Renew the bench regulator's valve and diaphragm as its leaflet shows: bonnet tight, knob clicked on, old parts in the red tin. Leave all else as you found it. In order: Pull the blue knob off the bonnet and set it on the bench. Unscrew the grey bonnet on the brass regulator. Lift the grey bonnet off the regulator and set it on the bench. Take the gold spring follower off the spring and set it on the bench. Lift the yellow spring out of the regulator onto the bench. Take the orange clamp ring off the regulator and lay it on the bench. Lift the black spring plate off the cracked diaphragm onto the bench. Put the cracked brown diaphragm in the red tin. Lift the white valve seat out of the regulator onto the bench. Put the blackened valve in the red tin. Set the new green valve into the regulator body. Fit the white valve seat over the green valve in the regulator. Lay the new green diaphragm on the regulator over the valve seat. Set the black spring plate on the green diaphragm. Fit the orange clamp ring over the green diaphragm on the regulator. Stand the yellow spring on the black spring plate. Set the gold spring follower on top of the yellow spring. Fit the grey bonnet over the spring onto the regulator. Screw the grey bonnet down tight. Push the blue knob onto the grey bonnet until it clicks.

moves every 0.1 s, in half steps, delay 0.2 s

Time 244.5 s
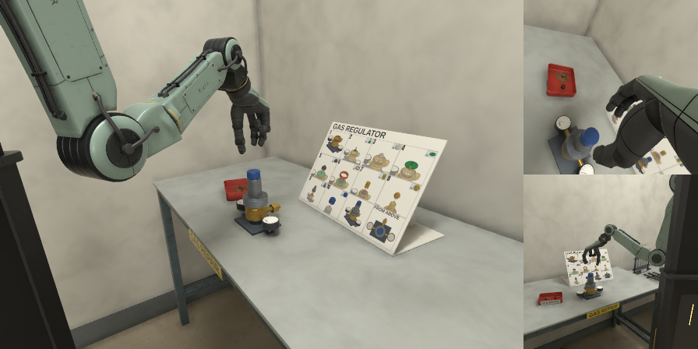C518 R487548458500600501547499589068t519513648i531599649m508601649r487549578e437525361

hold
hold
hold
R505506509t500505500i500496500m500497500
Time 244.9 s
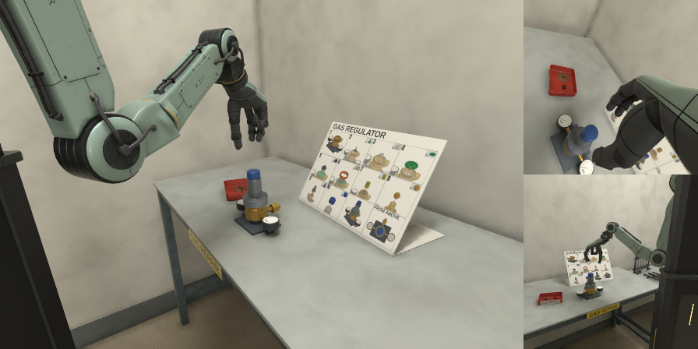C518 R486544455500600500546500589073t519510648i531602650m508602649r487548579e436525360

R509516518t500506500i500494500m500495500
R512540519t500506500
R511564518t500505500i500495500m500495500
R505574511t500499500i500500501m500499500
